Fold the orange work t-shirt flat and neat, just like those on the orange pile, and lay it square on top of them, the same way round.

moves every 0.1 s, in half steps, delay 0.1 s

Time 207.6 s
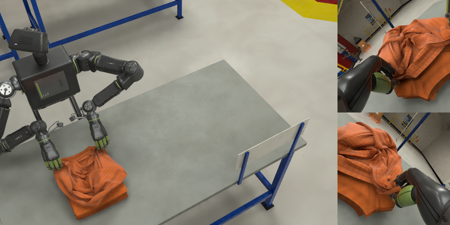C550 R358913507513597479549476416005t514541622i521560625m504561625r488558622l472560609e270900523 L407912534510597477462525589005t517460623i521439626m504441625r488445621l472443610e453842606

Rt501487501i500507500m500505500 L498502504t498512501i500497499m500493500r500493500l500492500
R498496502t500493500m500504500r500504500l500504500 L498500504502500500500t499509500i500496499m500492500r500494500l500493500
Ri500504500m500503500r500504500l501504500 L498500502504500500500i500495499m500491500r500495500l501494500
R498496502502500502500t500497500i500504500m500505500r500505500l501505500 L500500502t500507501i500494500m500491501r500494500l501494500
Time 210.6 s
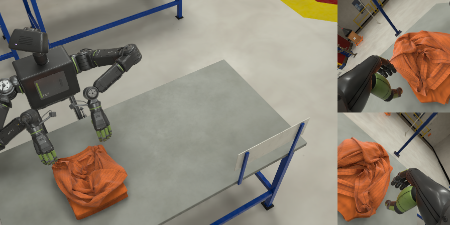C550 R359878497503600494556493417043t515518624i521575625m504576625r487576622l472578610e279871509 L415878530503600494460506592043t515482624i521424626m504424625r488424621l472422610e450821616

R512440447508498503500 L540440465506500504500
R514444443506496506500 L543446461508500503500
R514448439504496506500 L545448457508500501500
R515452435504496504500 L547452455506500502500
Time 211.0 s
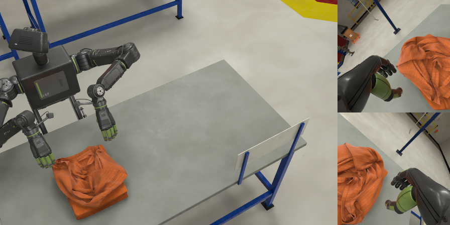C550 R362866484499600500558501418043t515518624i521575625m504576625r487576622l472578610e286861507 L425866521500600500460500592043t515482624i521424626m504424625r488424621l472422610e448819613

R517460435506496504500 L547460453506500504500
R519464434504498504500 L547466451506500504500
R520472438504498502500 L543472453504500502500
R516480447502498502500 L537478459504500500500
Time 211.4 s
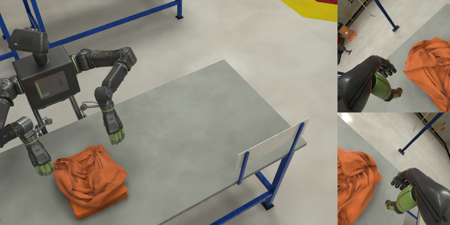C550 R366859470496600505560507420043t515518624i521575625m504576625r487576622l472578610e295853507 L435858510497600505461494592043t515482624i521424626m504424625r488424621l472422610e444819605

R513486457500498502500 L528486468504500500500
R510490467500500502500 L520490474502500500500
R507492479500500500500 L515492483
R503494488500500500500 L509494491500500500500
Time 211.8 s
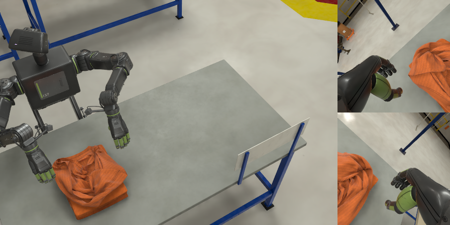C550 R369856462495600507560509421043t515518624i521575625m504576625r487576622l472578610e301848508 L441856504497600508461491592043t515482624i521424626m504424625r488424621l472422610e440820598

R502496496 L504496498
R500498500
hold
hold
B500499503
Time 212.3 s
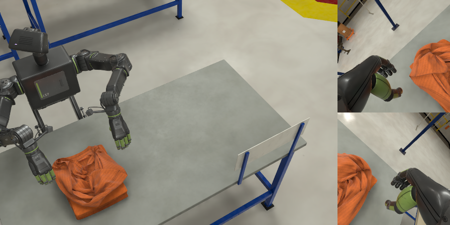C550 R369856461495600507560509421043t515518624i521575625m504576625r487576622l472578610e301847508 L441856503497600508461491592043t515482624i521424626m504424625r488424621l472422610e439820597

B501495512
B503488526
L498498500 B504482541
B505477552
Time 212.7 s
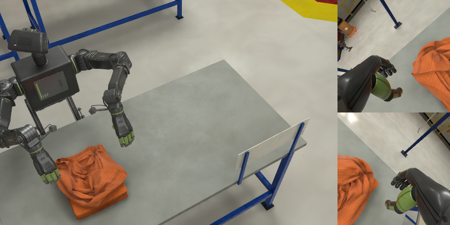C550 R378856461494600506566509425043t515518624i521575625m504576625r487576622l472578610e307847503 L447856509496600508454491588043t515482624i521424626m504424625r488424621l472422610e437820602

B507473561
B508470567
B508469571
B508470571
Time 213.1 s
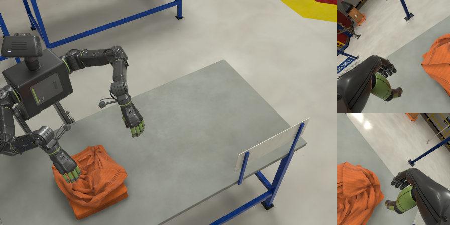C550 R397856463493600505578509438043t515518624i521575625m504576625r487576622l472578610e318847494 L456856523495600507439491579043t515482624i521424626m504424625r488424621l472422610e432820611

B508471567
B507474560
B506477552
B504482541
